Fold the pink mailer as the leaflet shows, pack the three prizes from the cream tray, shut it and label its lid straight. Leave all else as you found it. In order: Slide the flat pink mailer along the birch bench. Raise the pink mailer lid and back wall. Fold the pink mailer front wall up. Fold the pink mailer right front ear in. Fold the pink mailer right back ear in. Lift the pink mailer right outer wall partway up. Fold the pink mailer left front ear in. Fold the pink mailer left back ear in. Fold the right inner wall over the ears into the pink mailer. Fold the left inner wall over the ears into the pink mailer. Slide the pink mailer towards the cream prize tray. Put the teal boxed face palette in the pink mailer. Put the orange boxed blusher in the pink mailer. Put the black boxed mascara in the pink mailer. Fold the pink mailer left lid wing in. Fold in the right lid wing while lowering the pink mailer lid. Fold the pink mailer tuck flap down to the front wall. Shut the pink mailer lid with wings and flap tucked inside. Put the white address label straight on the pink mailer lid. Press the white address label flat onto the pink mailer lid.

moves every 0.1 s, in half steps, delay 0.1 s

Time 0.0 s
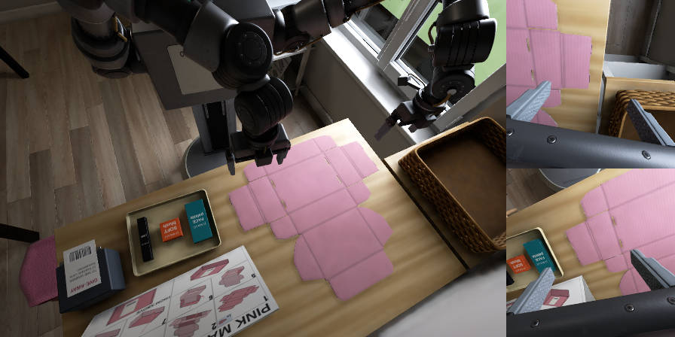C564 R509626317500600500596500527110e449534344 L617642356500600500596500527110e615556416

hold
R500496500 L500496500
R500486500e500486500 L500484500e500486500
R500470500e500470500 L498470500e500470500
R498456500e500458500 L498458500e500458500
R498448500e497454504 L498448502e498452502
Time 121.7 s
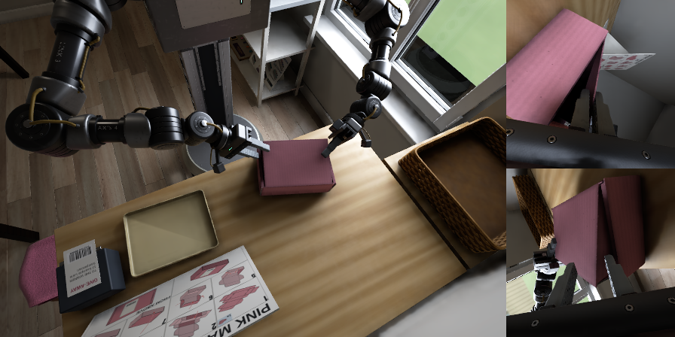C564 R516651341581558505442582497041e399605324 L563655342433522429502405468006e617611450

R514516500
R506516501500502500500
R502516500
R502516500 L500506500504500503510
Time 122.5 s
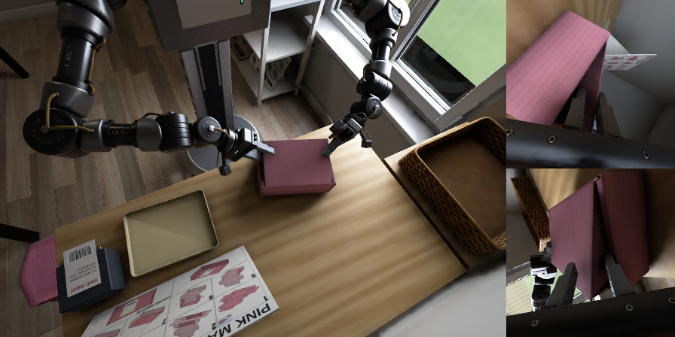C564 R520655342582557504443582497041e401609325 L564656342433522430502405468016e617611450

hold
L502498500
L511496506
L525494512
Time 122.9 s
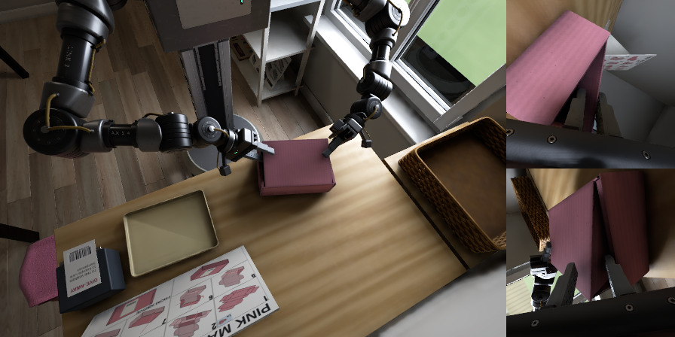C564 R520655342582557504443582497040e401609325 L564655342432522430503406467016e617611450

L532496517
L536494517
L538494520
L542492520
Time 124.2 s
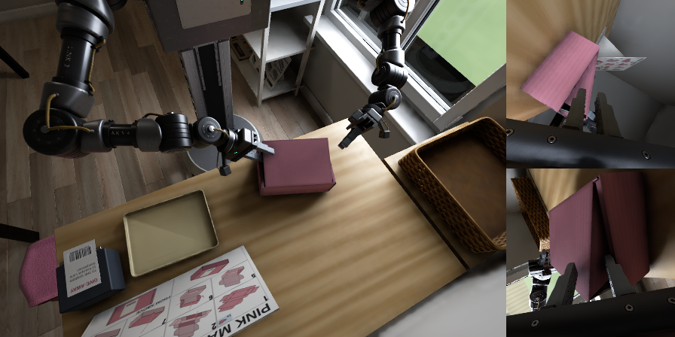C564 R520655341582557504443582497040e401609325 L579653350432523430502406467015e620606458

L473454502504518470500e517436480
L464466499506520473500
L453480491506518473500
L443490486506516475495
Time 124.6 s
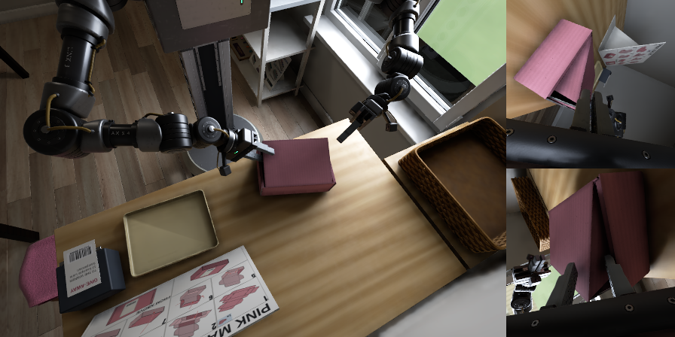C564 R520655341582557504443582497040e401609325 L573645350430539440479409466005e623595455

L439496485503516476500
L438498485503516476500
L441502487505514480500
L447506490504512484500
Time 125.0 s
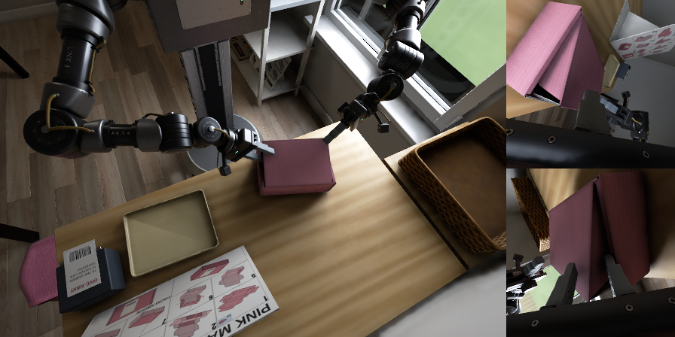C564 R520655341582557504443582497041e401609325 L560644347432552449459415467000e622591445

L456514496501506490500
R494504501 L465518501501502496500
R486490500 L473522506
R474474498 L481522505
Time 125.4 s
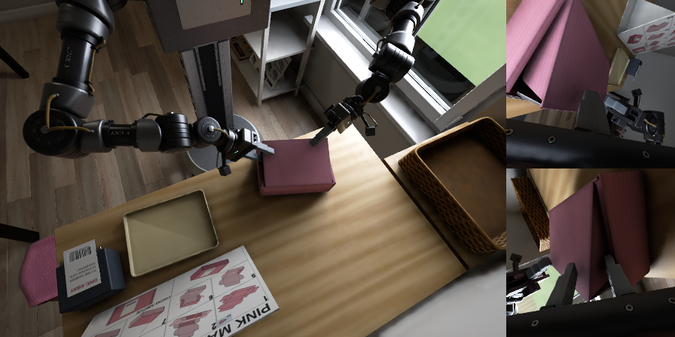C564 R520655342582557504443582497041e401609325 L552647347433557452453418467000e620591438

R456460496 L487514504
R440462495500502498497 L493508503
R423472491499508492500e410482519 L495514507
R407488485498514488496 L494526511
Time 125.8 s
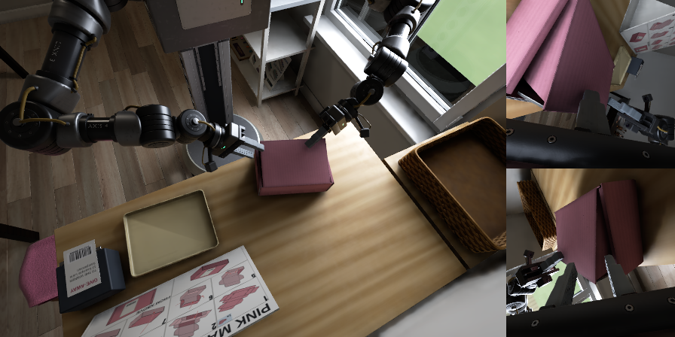C564 R510648341583556502444583498038e393604325 L550650348433557452453418467000e620593437

R398498479498518484500 L494532513
R396504477499520482500 L494530511
R397506475499520482500 L495526509
R397508473497520481497 L497522508
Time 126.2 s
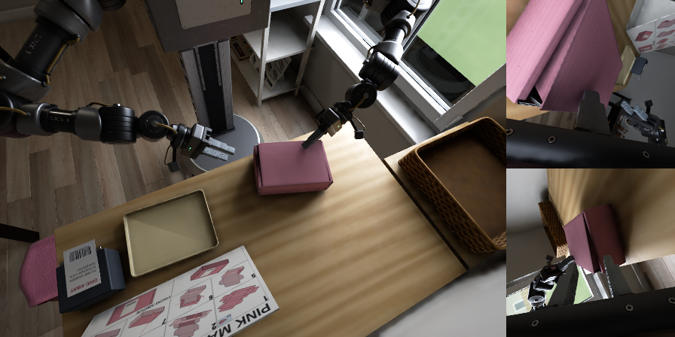C564 R488648336588547490454588504037e368605335 L549656350433557452453418467000e619596438

R399508469496520483500 L497518506
R400508465496520483500 L497516506
R401508459496518483500 L497512504
R402510454496516485500
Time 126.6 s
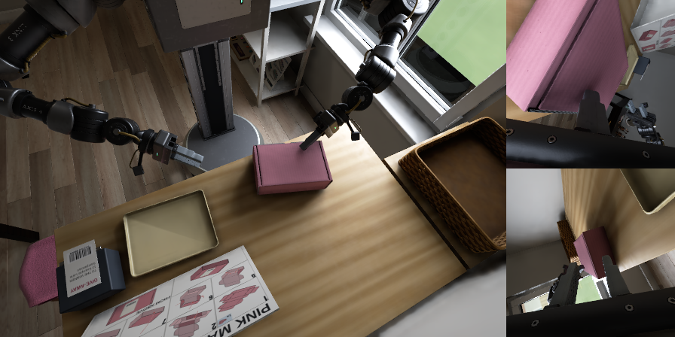C564 R467649330591536477465593508034e348602350 L548659351433557452453418467000e619598439

R404512448496514487500
R407514444496512487497
R411514443496512487500
R409514442494512489500
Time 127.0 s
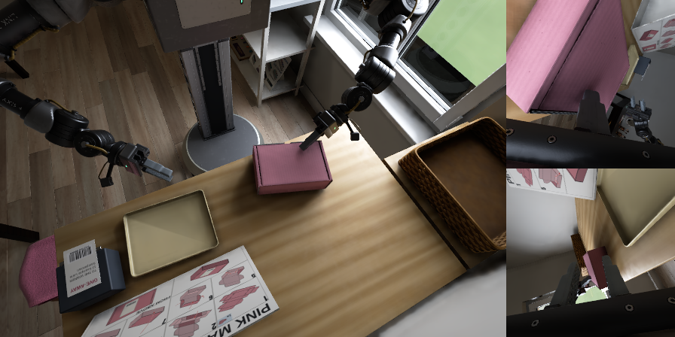C564 R447652318591526467475597508031e338596359 L548659351433557452453418467000e619598439

R411512443494512489500
R410512441495514489500
R411512443495514489500e500504502
R409514442495512489500
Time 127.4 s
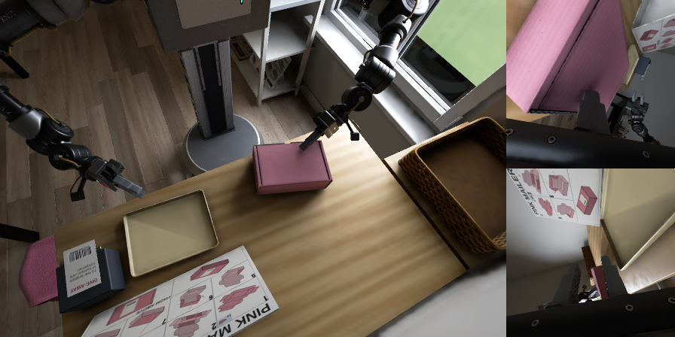C564 R428654306589517458484598506031e335594363 L548659351433557452453418467000e619598439

R410512441494512489500
R408514440495514489500
R407514442495514489500 L500500500
R410514441495512489500
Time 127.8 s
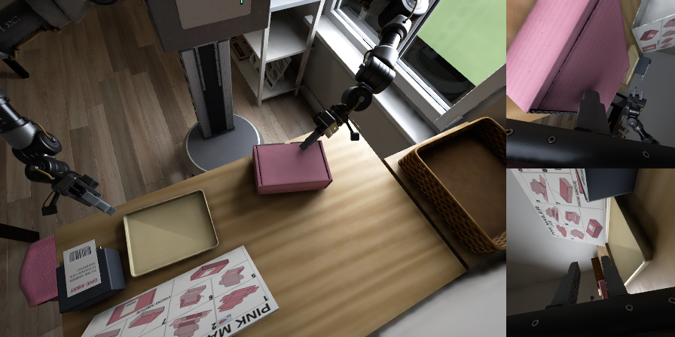C564 R409657294586509450492600503031e336597363 L548659351433557452453418467000e619598439

R410514441494512487500
R417512446494512489500
R448508466497510493500
R480502485
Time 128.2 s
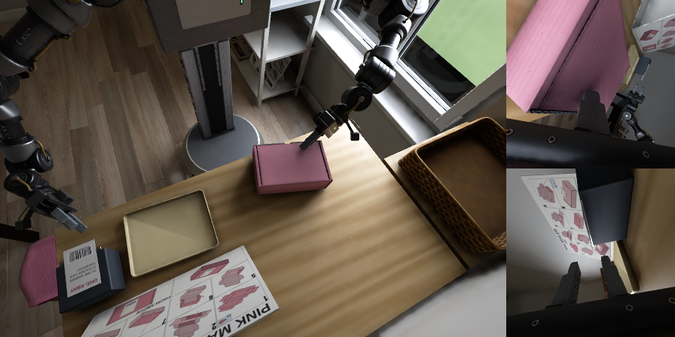C564 R391660283583501444499600500031e341609363 L548659351433557452453418467000e619598439

hold
hold
hold
R515504482 L502482502
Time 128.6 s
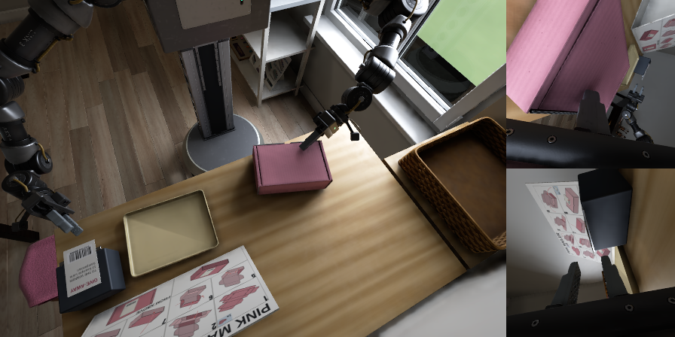C564 R390660282582500443500600500031e341611363 L548659351433557452453418467000e619598439

R527506466500500498500 L505464505500498498500
R528504458 L514454498e510464503
R520502462 L524458487502500498500e507462495
R515500466 L533468466505502497500
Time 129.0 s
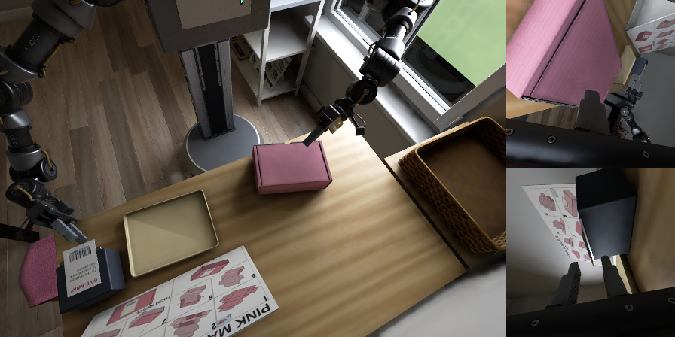C564 R394660275582499443501600500031e345615361 L550652351434558452453418466000e620594440

R514500470 L538480449505506495500
R509500479 L541486437503508494500
L541490437503506494500
L541490437503506494500
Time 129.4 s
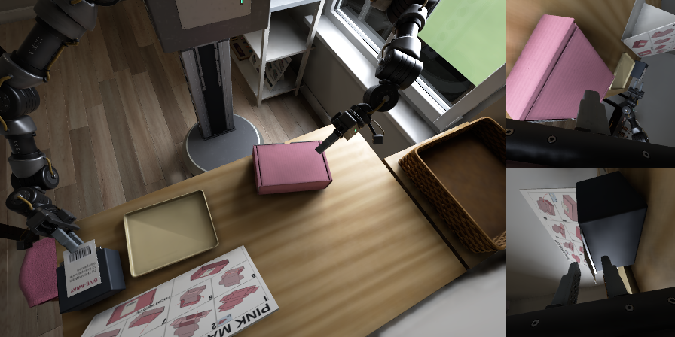C564 R397661270582500443501600500031e349617358 L558648340434561456449421466000e618589432

L539488443503506494500
L525492463503504494500
L508498487
hold
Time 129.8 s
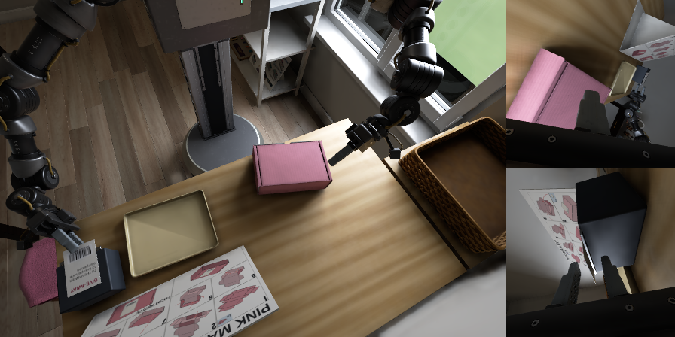C564 R397661270582500443501600500031e349617358 L565647331435565460445424466000e614584421

R500498502500500500469
R500498502
hold
hold
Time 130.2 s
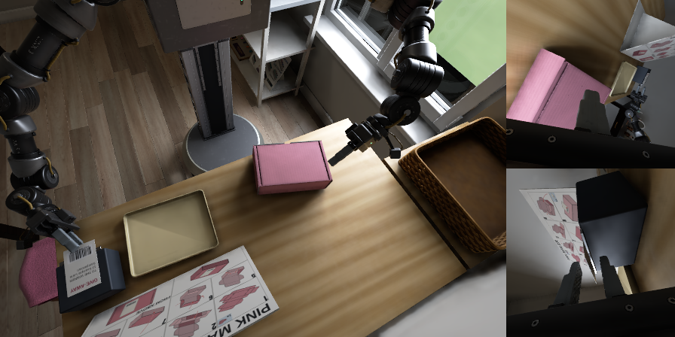C564 R397660270582500443501600500020e349617358 L565646331435565460445424466000e614584421

hold
hold
hold
hold
